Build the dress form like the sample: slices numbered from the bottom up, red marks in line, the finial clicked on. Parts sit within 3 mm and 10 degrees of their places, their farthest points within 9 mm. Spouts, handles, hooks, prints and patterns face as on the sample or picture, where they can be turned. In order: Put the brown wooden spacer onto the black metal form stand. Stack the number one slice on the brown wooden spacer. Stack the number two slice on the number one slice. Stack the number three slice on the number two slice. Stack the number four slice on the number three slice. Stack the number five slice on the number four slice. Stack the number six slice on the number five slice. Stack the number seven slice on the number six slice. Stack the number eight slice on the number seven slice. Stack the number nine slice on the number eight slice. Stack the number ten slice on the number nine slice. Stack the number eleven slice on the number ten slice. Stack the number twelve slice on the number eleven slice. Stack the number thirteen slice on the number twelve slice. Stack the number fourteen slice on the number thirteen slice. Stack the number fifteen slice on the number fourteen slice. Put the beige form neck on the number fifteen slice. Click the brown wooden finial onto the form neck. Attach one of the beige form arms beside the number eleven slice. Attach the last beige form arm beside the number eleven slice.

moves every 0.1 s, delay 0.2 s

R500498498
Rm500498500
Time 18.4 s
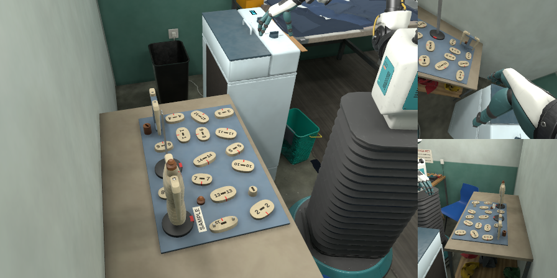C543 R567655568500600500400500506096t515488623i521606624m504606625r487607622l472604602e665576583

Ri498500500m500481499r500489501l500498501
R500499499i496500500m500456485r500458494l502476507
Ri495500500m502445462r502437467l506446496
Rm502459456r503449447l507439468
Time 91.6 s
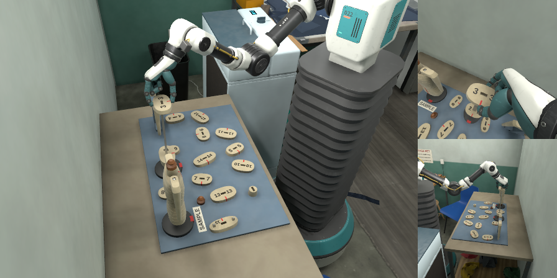C543 R462665468510594467404501474034t516514624i515579625m506545563r490543556l478542551e541660525

hold
hold
hold
hold
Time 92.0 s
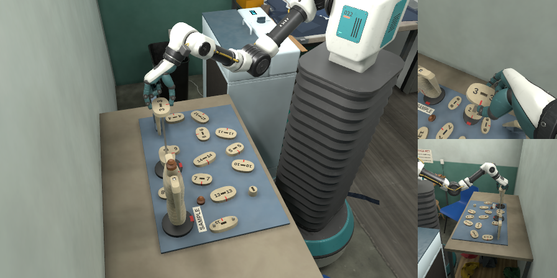C543 R461667467508594466403500475034t516514624i515579625m506545563r490543556l478542551e542661525

hold
R503497501
hold
hold
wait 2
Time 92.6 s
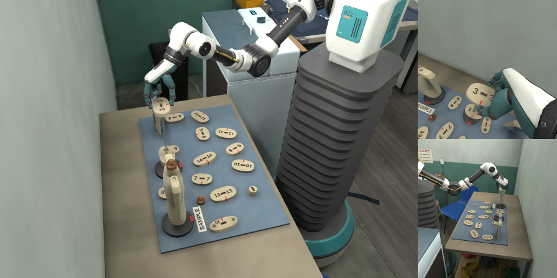C543 R461667467508594466403500475034t516514624i515579625m506545563r490543556l478542551e542661525

R501500500499499500500
R501502501
R501504501
R502504501499500501500
R502504500
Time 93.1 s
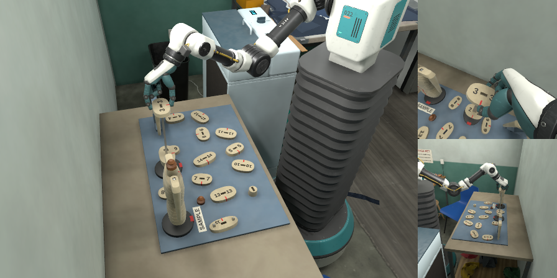C543 R461668468509594466403500475034t516514624i515579625m506545563r490543556l478542551e542661526

R502504500
R502504500
R502505500
R502505500
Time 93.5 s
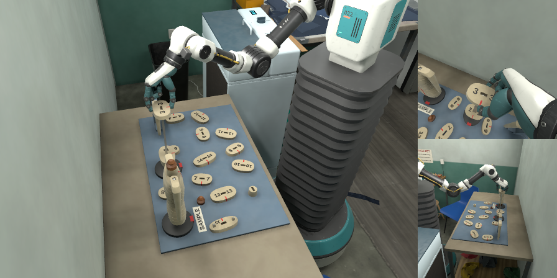C543 R461670468508593465403499475034t516514624i515579625m506545563r490543556l478542551e543663527

R501504500
R502502500
hold
R502498500
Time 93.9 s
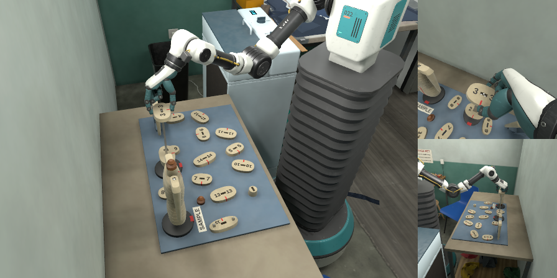C543 R461673468508593465403499475034t516514624i515579625m506545563r490543556l478542551e543664527

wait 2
R502505500
R502515500
R502529500
R501536500
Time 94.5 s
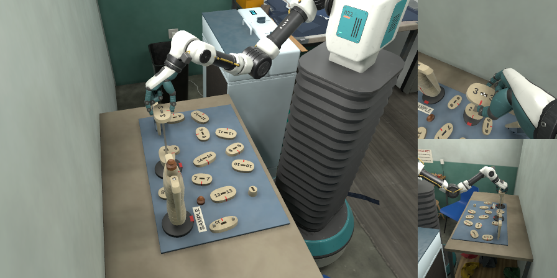C543 R461674468508593465403499475034t516514624i515579625m506545563r490543556l478542551e543664528

R502544500
R502547500t500515498
R502550500
R501549500
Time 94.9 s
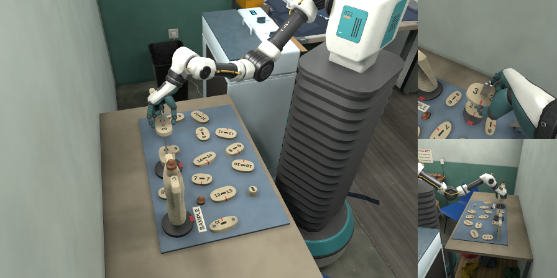C543 R461690468508593465403499474034t516514624i515579625m506545563r490543556l478542551e547669530

R502545500
R502541501
R501531501
R501522501
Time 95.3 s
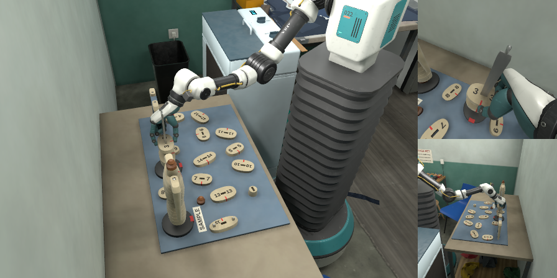C543 R461710468508593465403499474034t515514624i515579625m506545563r490543556l478542551e550673532

R502513500500500500500
R502509500
hold
hold
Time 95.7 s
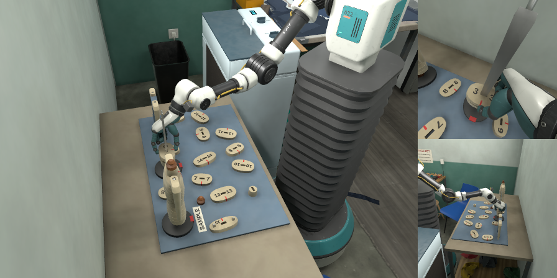C543 R461719468509593465403499474034t515514624i515579625m506545563r490543556l478542551e551674532

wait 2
Rt500507499i500492499
R501496501t500501500i500500501
R501492505t500498500i500502500
R500487511501499500500t500496500i500504500
R500484520502494501500t500492500i500507499m500499503r500499502l500499501
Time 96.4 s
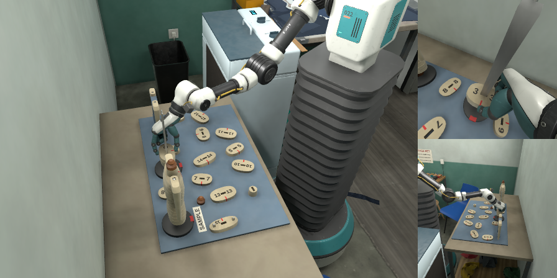C543 R461719468509593465403499474035t515513624i515580626m506545563r490543556l478542551e551674532

R501484527504489502500m500499506r500498506l500500503
R504489530506485502500t500496500i500504500m500500507r500499504l500499503
R507493529507483503500t500500501i500500501m500500506r500499503l501498506
R509497526507481503500t500501500i500499500m500500506r500499505
